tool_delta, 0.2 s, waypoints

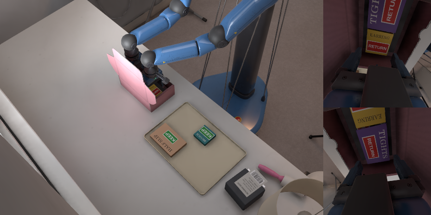R -238 1371 1114, 0 100 0, -75 0 -66, 88. L -145 1372 1007, -1 100 0, 76 0 65, 83. Base. Camera 1455, -6 84 55, 100 8 0

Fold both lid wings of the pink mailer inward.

R484501458500506500500 L485499458500504500500 B500500500
